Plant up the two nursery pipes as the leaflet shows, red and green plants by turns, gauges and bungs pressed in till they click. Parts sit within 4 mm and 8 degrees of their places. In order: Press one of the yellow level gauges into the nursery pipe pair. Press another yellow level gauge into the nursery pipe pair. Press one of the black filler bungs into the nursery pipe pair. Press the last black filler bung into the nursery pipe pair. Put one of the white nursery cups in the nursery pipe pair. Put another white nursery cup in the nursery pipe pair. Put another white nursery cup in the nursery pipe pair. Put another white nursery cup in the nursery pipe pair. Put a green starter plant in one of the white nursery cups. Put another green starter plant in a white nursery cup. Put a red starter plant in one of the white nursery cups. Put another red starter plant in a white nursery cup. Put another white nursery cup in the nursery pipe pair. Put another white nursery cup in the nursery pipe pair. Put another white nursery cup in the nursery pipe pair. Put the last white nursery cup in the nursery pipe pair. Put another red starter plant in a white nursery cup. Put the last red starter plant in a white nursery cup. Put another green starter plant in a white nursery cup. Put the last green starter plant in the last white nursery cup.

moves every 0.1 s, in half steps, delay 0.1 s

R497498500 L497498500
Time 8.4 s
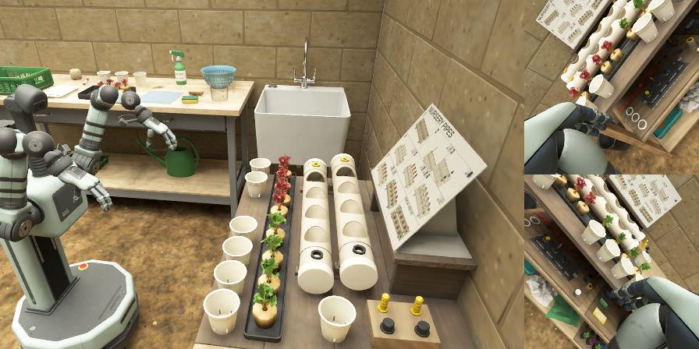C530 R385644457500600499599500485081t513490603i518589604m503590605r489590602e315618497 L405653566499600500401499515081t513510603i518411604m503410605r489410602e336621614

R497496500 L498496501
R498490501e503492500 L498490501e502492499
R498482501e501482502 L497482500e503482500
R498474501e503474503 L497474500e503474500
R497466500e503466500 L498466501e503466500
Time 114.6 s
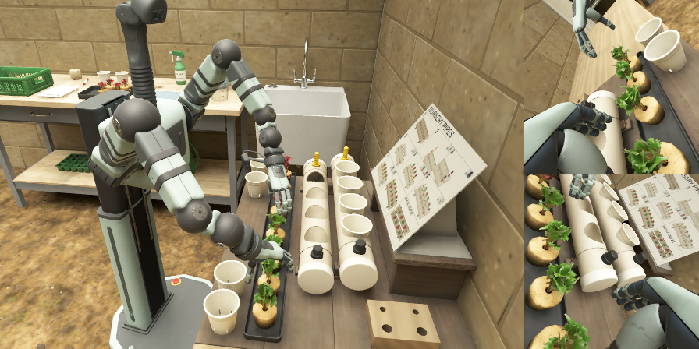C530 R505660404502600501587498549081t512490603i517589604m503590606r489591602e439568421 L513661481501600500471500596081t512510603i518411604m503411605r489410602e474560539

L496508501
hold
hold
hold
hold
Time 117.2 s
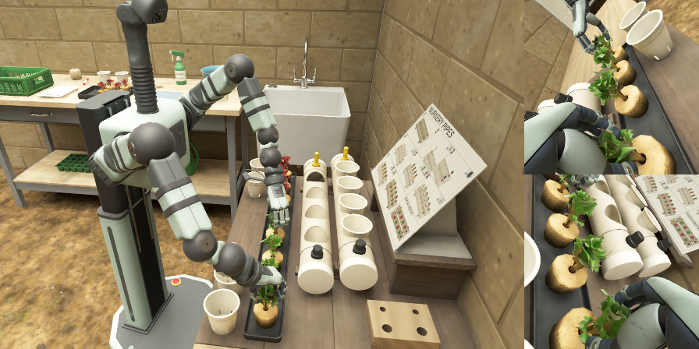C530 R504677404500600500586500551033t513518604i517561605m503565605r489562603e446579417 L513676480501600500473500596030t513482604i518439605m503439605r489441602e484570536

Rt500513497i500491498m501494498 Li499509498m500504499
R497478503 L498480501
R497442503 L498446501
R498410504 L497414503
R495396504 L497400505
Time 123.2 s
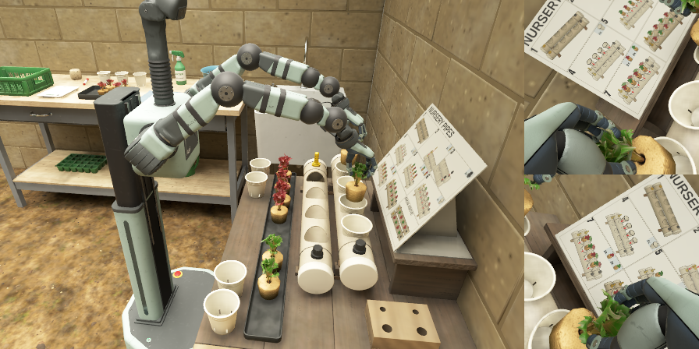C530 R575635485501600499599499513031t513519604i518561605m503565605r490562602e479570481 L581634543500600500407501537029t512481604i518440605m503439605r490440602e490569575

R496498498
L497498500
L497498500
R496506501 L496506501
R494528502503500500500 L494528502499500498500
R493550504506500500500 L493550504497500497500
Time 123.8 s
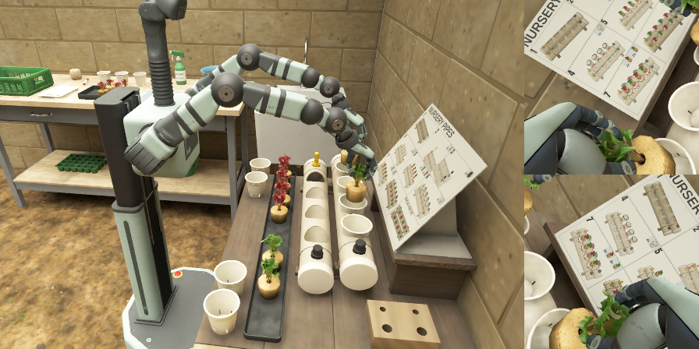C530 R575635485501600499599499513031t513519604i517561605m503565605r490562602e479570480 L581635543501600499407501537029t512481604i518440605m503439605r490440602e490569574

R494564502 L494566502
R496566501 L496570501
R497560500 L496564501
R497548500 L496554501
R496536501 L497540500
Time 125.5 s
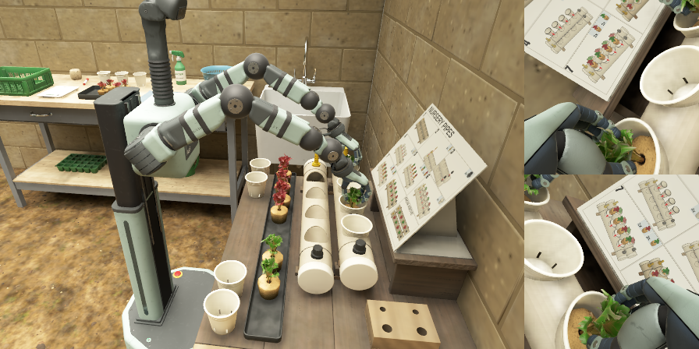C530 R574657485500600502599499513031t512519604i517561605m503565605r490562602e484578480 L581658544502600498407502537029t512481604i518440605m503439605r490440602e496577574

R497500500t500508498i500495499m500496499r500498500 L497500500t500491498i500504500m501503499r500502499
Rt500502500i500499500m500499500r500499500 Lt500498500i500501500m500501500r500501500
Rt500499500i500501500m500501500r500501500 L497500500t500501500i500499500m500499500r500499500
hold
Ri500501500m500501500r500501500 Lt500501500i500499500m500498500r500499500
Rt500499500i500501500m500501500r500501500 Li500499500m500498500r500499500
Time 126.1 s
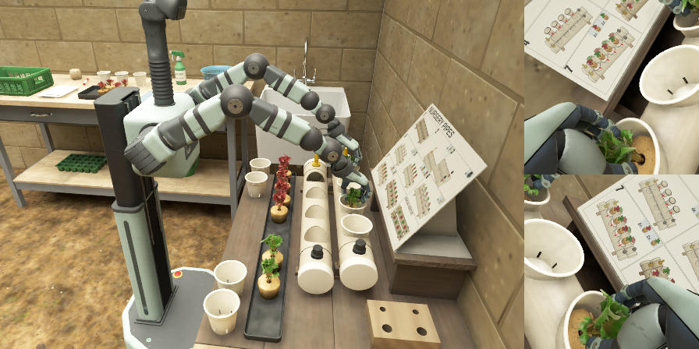C530 R574658485500600502599499513035t512517604i518562605m503566605r489563603e484578480 L581658543502600498407502537032t512483605i518438605m503439605r489439602e496577574

Rt500497500i500504500m500504500r500504500 Lt500503500i500496500m500496500r500496500
Rt500496500i500503500 Li500497500m500497500
Rm500502500
Rt500499500m500499500 Lt500502500r500498500
Rt500499500i500502500m500498500r500501500
Rt500498500m500499500r500502500 Li500499500m500499500r500498500
R497494500t500494500i500506500m500503500r500505500 L496494501t501504500i500495500m500496500r500495500
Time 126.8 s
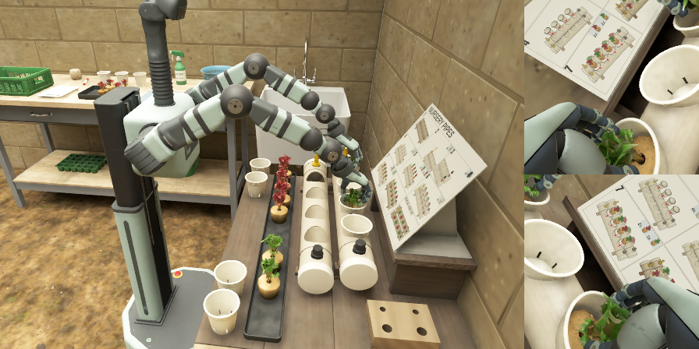C530 R574658485500600502599499513041t512513604i518566605m503568605r489567603e484578480 L581658543502600498407502537039t512487605i518435605m503435605r489435602e496577574

R497488500t501491500i500508500m500507500r500508500 L496488501t501508500i500492500m500492500r500492500
R497480500t501489500i500511500m500510500r500510499 L497480500t500511500i500490500m500490500r500490500
R496474501t500488500i500511500m500511500r500511499 L497472500t500512500i500489500m500489500r500489500
R497462500t500488500i500511500m500512500r500511500 L497462500t500512500i500489500m500489500r500489500
R497452500t500488499i500509499m500512500r500511500 L497452500t500511499i500489500m500489500r500490500
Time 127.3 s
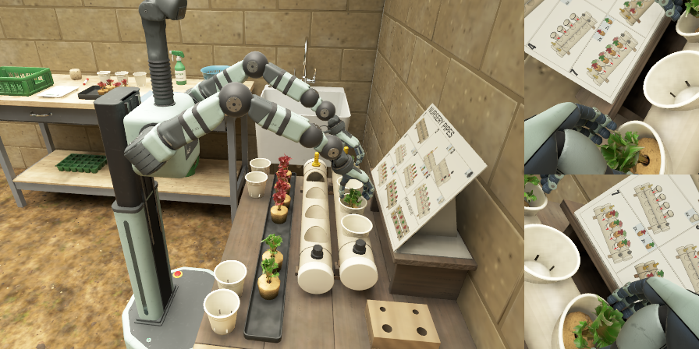C530 R574654485500600502599499513064t513501604i518578606m503578605r489578602e483576480 L580654543502600498407502537061t512497605i518424605m503424605r489423603e495575574

R497446500i500507499m500508500r500508500 L497446500t500509498i500492499m500490500r500491500
R494444502 L493444504i500495499r500494499
R477454510500498500500 L476454515500502500500
R455466518 L454468529500506500500
R430482529497496500500 L431484546500508500500r500499500
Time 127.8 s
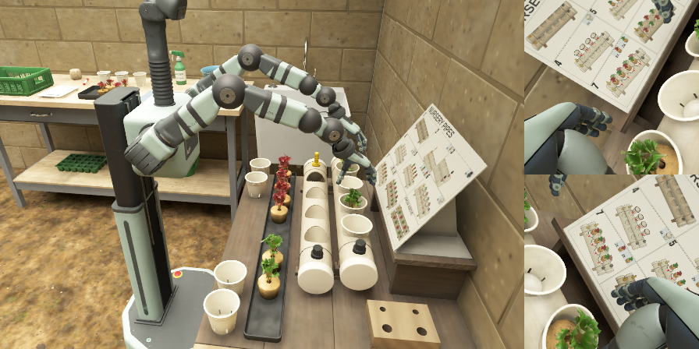C530 R573641486500600502599499514081t513490603i518589604m503589605r489590602e479570480 L579642544502600498407502538081t512510603i518411604m503411605r489411602e490568576

R412494539497494500500 L415494555500512500500
R406502541500494500500 L411502559500512500500
R406506539500494500500 L411506559501512502500
R408512537498494501500 L412510557501512502500
R408516537498494501500e454470511 L414512556501512502500
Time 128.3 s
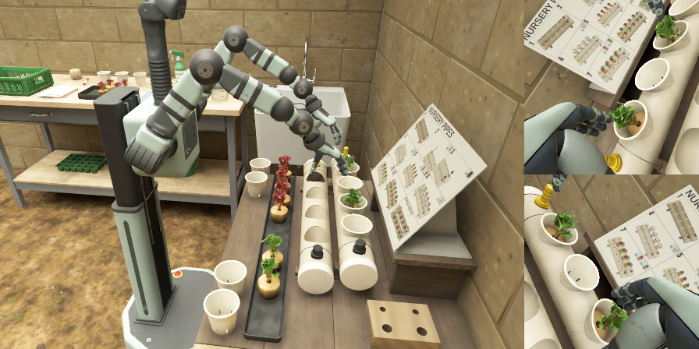C530 R552640496501600501598499519081t513490603i518589604m503589605r489590602e464556487 L558641558502600498411502546081t512510603i518411604m503411605r489410602e477555587

R409520539498494501500e459474501 L415518555501510502500
R411526537500494500500e467480492 L414524553501510502500
R415538534500494500500e480488486 L417534554501512502500
R421548531498494501500e496498490 L423544548501510502500
R437558525e514508498 L437558541501508502500
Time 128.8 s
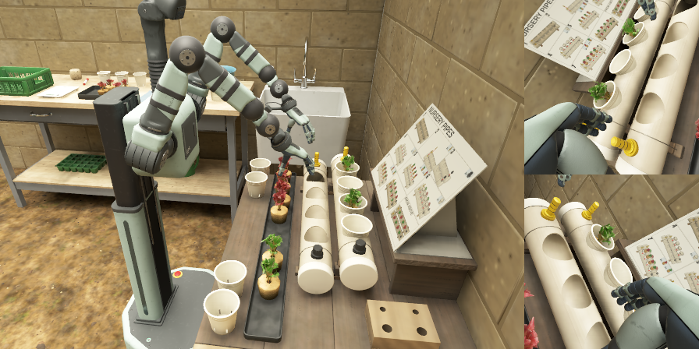C530 R528646507501600500597499524081t513490603i518589604m503589605r489590602e453550487 L535646573501600499417502555081t512510603i518411604m503411605r489410602e465550600

R455564518500498500500e536518496 L452564531501506502500
R472560511500498500500e543524497 L469562519501504502500
R485548505500498500500 L485550507
R493528501 L493528501
hold
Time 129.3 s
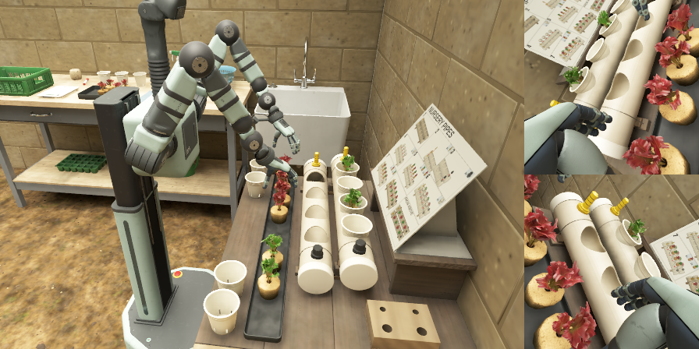C530 R518662512501600500596499526081t513490603i518589604m503589605r489590602e460553487 L525662580500600499420501559081t512510603i518411604m503411605r489410602e469555608

L496498498
hold
hold
hold
R500500497 L500498497
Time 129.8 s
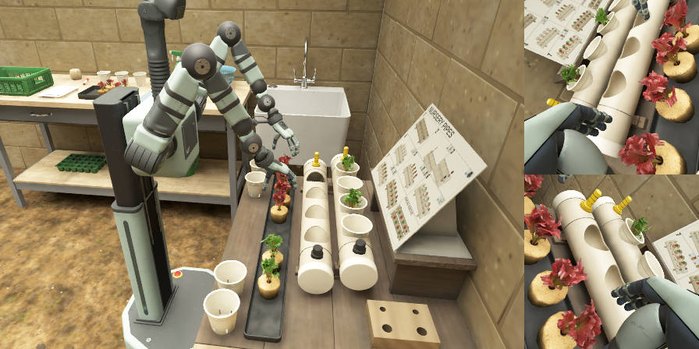C530 R518663512501600500596499526081t513490603i518589604m503589605r489590602e461554488 L524663580500600500420501559081t512510603i518411604m503411605r489410602e470556609

R502500496 L500498497
hold
hold
hold
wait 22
R500506506t500502501i500495501m500498500r500498500 L499522496500502500500t500492502i499505501m500502500r500503500
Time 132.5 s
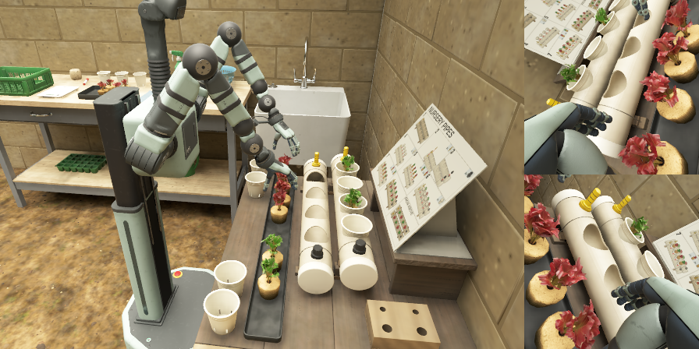C530 R518663511501600500596499526081t513490603i518589604m503589605r489590602e461554487 L525663580500600499420501559081t512510603i518411604m503411605r489410602e471556608

R501516510502500499500t500505501i500491501m500494500r500494500 L499544493t500488502i499508501m500506500r500506500
R502538509t500509501i500489501m500491500r500491500 L500554494t500486501i500511501m500509500r500509500
R501556504t500511501i500489500m500489500r500490500 L500550497t500487500i500510500m500510500r500510500
R500554500t500510501i500490500m500489500r500489500e547540494 L497538497t500489500i500510500m500511500r500511500
R499538498502498499500t500506499i500489500m500489500r500489500e540534476 L497524497t500490500i500511500m500511500r500511500
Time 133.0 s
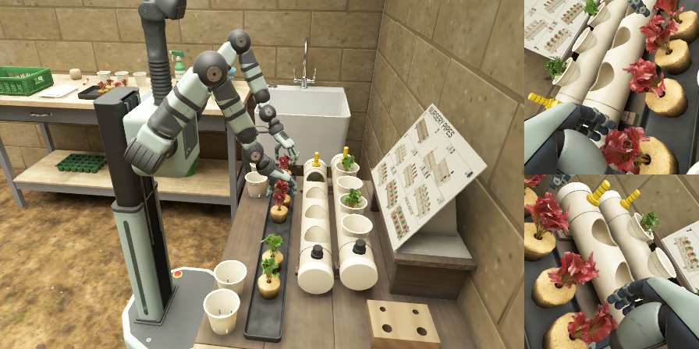C530 R519672513501600500596499526065t513500606i518575605m503579605r489579602e467559490 L525675580500600499420500560059t513494604i518424606m503421605r489421602e479563610

R496518498t500505499i500489500m500489500r500489500e523520480 L497510497t500489500i500511500m500511500r500511500
Rt500507499i500489500m500489500r500489500e509506495 Lt500489500i500511500m500511500r500511500
Rt500509500i500489500m500489500r500489500 Lt500490500i500511500m500511500r500511500
Rt500510500i500489500m500489500r500489500 Lt500503500i500501500m500511500r500511500
Rt500511500i500494500m500489500r500489500 Lm500511500r500511500
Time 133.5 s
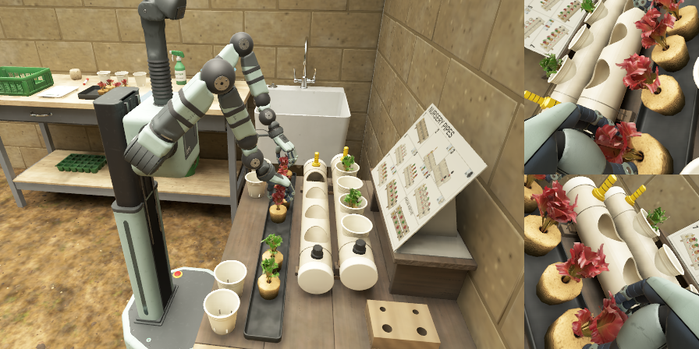C530 R519676513502600501596498527038t513510605i518559606m503562605r489562602e472563487 L525677579500600499420501560034t512483605i518436606m503438606r489438602e482565610

Rt500502499i500498499m500501499r500494500 Lt501495499i500505499m500500499r500504500
Rt501507499i499495498m500503499 Lt501486498i500508499
Rt502512498i499491497m500501499 Lt500487498r501500500
Rt502513499 Lt500488498m500501499r500501500
Rt502514498i500489497m500496499r500499500 Li500508498r500502499
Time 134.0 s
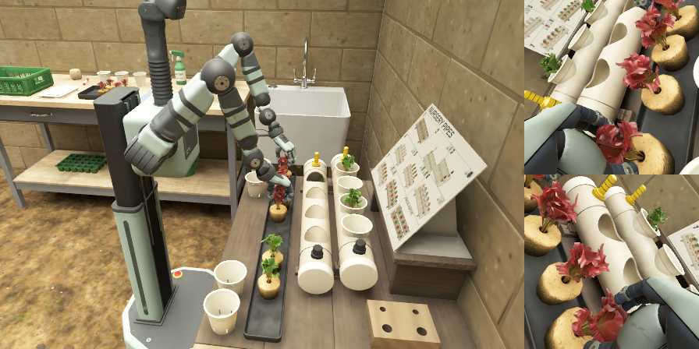C530 R519676513502600501596498527033t512513604i517558605m503559605r489554602e472563487 L525677579500600499420500560033t513483604i518437606m503439605r490443602e482565610

R496498498i500488497m500496499r500497500 L496498498
Rt501513498i500487497
R496498498 Lr500501500
hold
hold
hold
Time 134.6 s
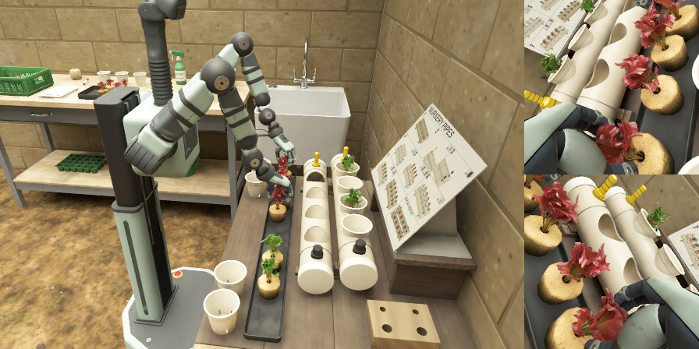C530 R519676513502600501596498527031t512514604i518558605m503557604r489552602e472563487 L525677579500600500420500560032t513483604i518437605m503440605r489443602e482565610

R500462497 L499458496
R502422493500502500500 L502416493
R505400485 L505394485
R514400477500504500500 L512394474
R529406467500504500500 L527398461500498500500
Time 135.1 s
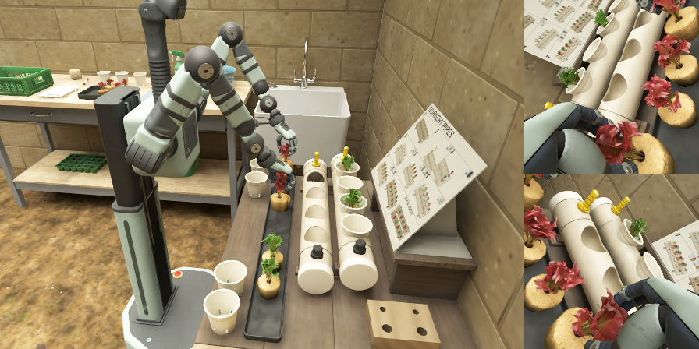C530 R520660511502600501597498526031t512514604i518558605m503557604r489552602e463555484 L526660577500600499420501560032t513483604i518437605m503440605r489443602e472556607

R541414459500506500500 L538408452
R550424451500508500500 L547420441500496500500
R557430443500508500500 L552430431500496500500
R559442436500508500500 L557442425500496500500
R563450432500508500500 L560452419500496500500t499490498i499508499
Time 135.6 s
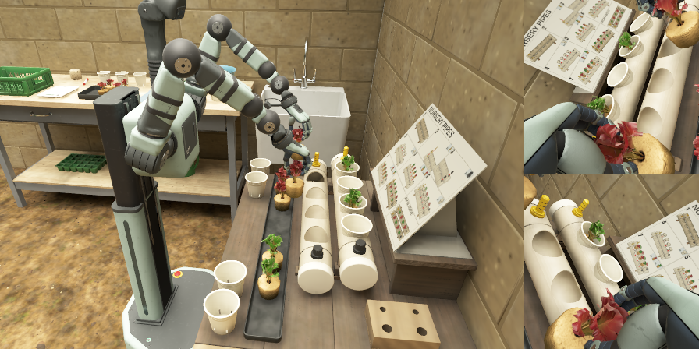C530 R533639499501600501598498520031t512514604i518558605m503557604r489552602e453549474 L538639563500600499418500558032t513483604i518437605m503440605r489443602e463548595

R566462430500510500500 L563462417500496500500
R569468430500510500500 L564470415499496498500
R569476430500510500500t503514498 L564480415499494498500
R570478429499510498500 L566486414
R570484429500510497500 L564490413500496500500
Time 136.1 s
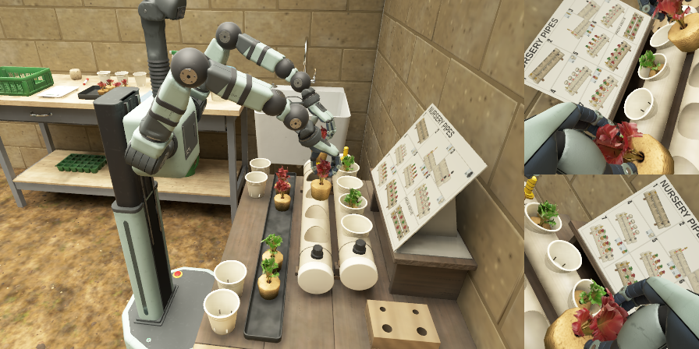C530 R551631479501600501599499511031t513514604i518558605m503557604r489552602e458553467 L556631541500600499416500554032t512483604i517437606m503440605r489443602e472553580

R570490429502510499500 L564494415499494498500
R568494428500510500500 L566498414499494498500
R563500435499510498500 L564506421500496497500
R546514452499508498500 L549518437500496497500
R527526474 L530526458t500487498i500509499m501502500r501502499
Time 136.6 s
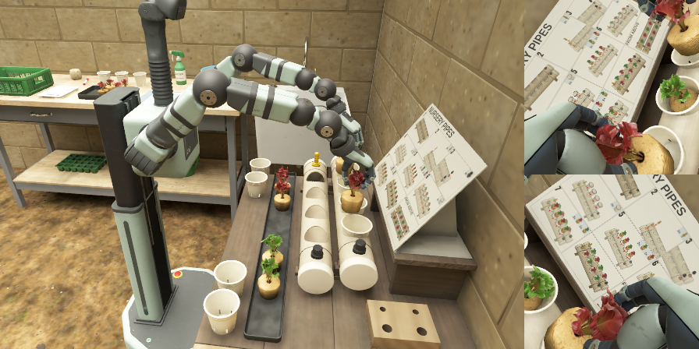C530 R569630460501600500600499502031t513514604i518558605m503556604r489552602e471564463 L574631518500600500414500550032t512483604i517437606m503440605r489443602e486568565

R509518489 L513518481i500510498
R500504500 L502504499499500498500
Lt500487497r500501500
Lt501486497
R498500501500502500500
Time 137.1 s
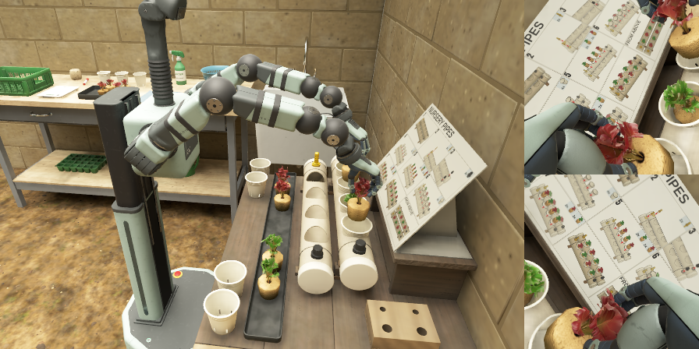C530 R571633457501600500600499501031t513514604i518558605m503556604r489552602e475568462 L577634514501600500413501549032t512483604i518438606m504440605r490443602e490575560

L498500501
L498500504t501486497
Lr500502500
R495496504 L497498505
hold
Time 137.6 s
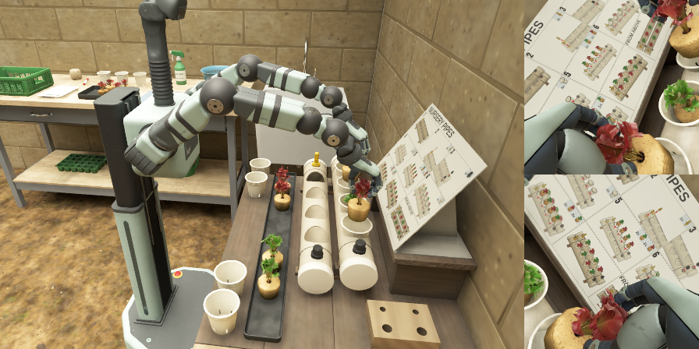C530 R572634457501600500600499500031t513514604i518558605m503556604r489552602e475568462 L577635514501600500413501550031t512483604i518438606m504440605r490443602e491575561

hold
Rt501514498
R497504497503500500500 L498508504
R495516485506500498500 L498524510496498501500
R496534483506500498500 L498540510
R495550491 L500552506
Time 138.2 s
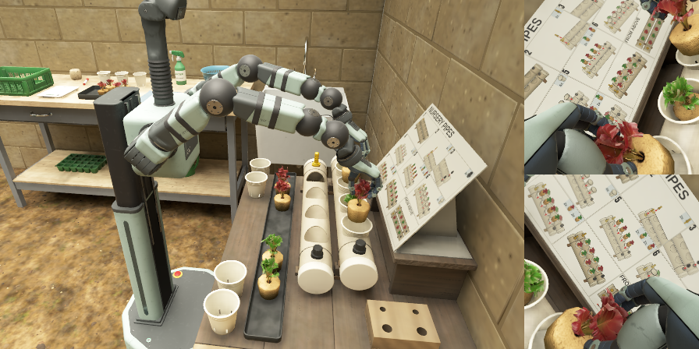C530 R572635456502600502600498500031t513514604i518558605m503557604r489552602e475569460 L577637515500600499413501549031t512483604i518438606m504440605r490443602e491576561

R497558500 L498558504499500498500
R498562504 L497560503
R497556503 L497552503
R497546503 L497542503
R497534503 L497530503
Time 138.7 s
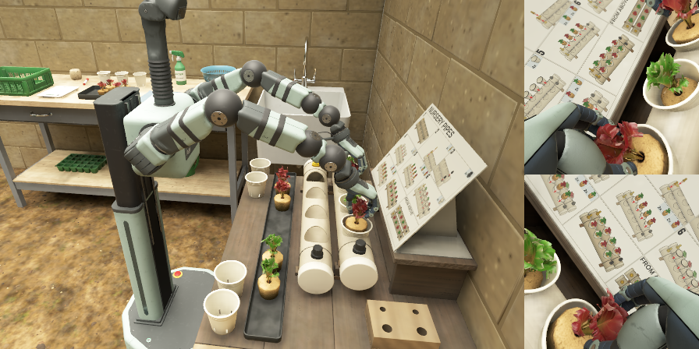C530 R571650455502600503600498500031t513514604i518558605m503557604r489552602e478575457 L577652515500600497413502549031t512483604i518438606m504440605r490443602e494581561

R497528503 L497526503
R497518503 L497518503
R497508503 L497508503
Lt501486497m500503499r500503499
hold
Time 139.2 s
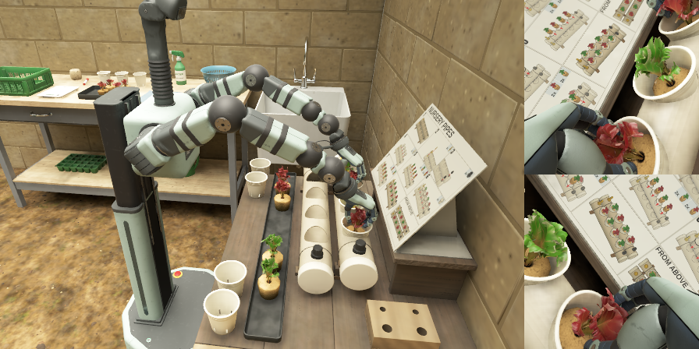C530 R571657455502600503600498500031t513514604i518558605m503557604r489552602e480578457 L577658515501600497413502549031t512483604i518438606m504440605r490443602e496584560

hold
hold
hold
R498496504 L497496503
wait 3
R497500503t501510499i499490498m500498500 L497500503t501490498i500508498m500502499r500501500
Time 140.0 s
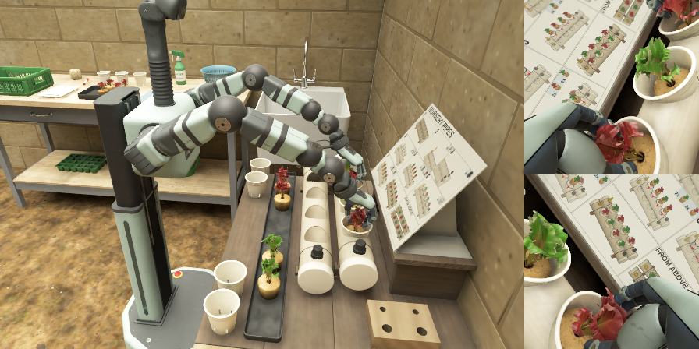C530 R571657455502600503600498500031t513514604i518558605m503557604r489552602e480578457 L577658516501600497413502549031t512483604i518438606m503440605r490443602e495583560

Rt500503500i500497500m500499500 Lt500496500i500503500m500501500
Rt500499500i500501500m500501500 Lt500501500i500499500m500499500r500499500
Rr500501500
Rm500501500r500502500 Li500499500m500499500r500499500
Rt501500500i500501500m500501500 Lt500501500i500499500m500498500r500499500
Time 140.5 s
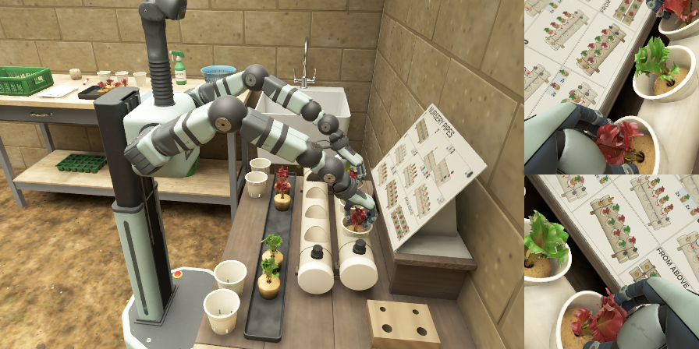C530 R571657455502600503600498500035t512512604i518560606m503558605r489552602e480578457 L577658516501600497413502549035t513485604i518436606m503439605r490442602e495583560

Rt500497500i500503500m500503500r500504500 Lt500503500i500497500m500496500r500497500
Rt500496500i500504500m500504500 Li500497500r500496500
Rt500497500i500502500m500503500 Lr500497500
Rt500499500i500502500m500503500r500502500 Lm500499500r500498500
Rt500501500i500503500m500504500r500505500 Lt500501500m500498500r500495500
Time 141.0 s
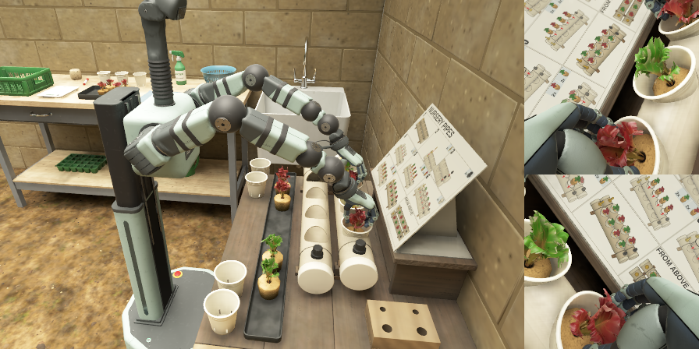C530 R571657455502600503600498500042t513508604i518563606m503562605r489556602e480578457 L577658516501600497413502549041t512487604i518433606m503435605r490438602e495583560

R497494503t500498500i499506500m500507501r500512500 L497494503t500504500i500497500m500495500r500491500
R497488503t500495500i499509500m500510501r500516500 L497488503t500508500i500493500m500492500r500489500
R497480503t500491500i499511499m500512500r500514500 L497480503t500510500i500490500m500489500r500488500
R496474501t500489500i500511500m500512500r500514500 L497474503t500511500i500489500m500489500r500489500
R497462500t500493500i500508500 L497462503
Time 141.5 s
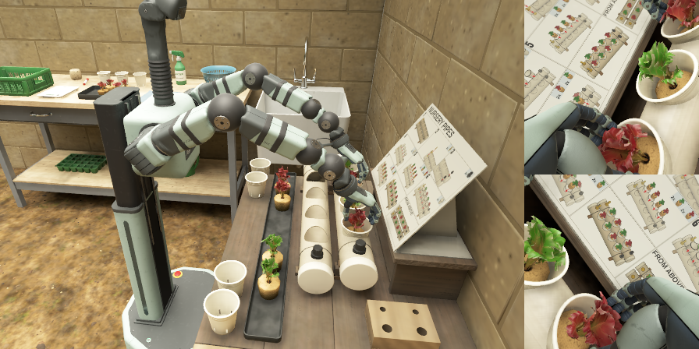C530 R571655455502600503600498500059t512502604i517575605m503574605r489574603e479577457 L577656516501600497413502549058t512496605i518425606m503425605r489425602e495582561

R497452500t500497500 L497452503r500496500
R497444503 L497446503
R497446503t500501500 L497446503
R498458501 L497456503
R498476501 L497472503
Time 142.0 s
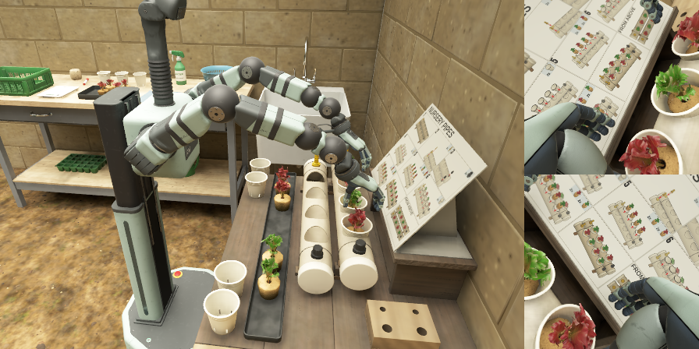C530 R571642455502600503600498500070t512498604i518581606m503580605r489581603e476572458 L577643516501600497413502549070t512502604i518419606m503420605r489419602e492577562

R498490501 L497486503
hold
R497498503
hold
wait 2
B497503500
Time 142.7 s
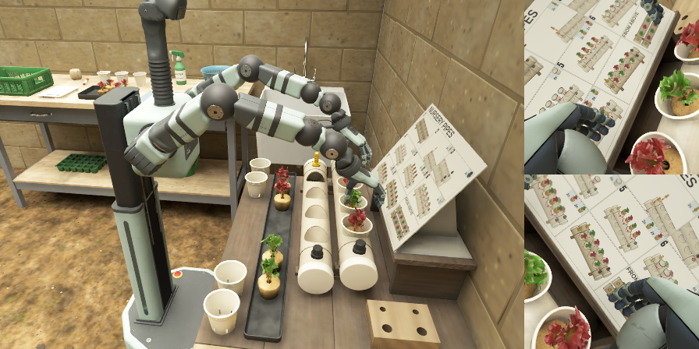C530 R571640455502600503600498500070t512498604i518581606m503580605r489581603e476571459 L577641516501600497413502549070t512502604i518419606m503420605r489419602e492576562

B490513500
L495498504 B480525499
B472535498
B467541499
B467541499
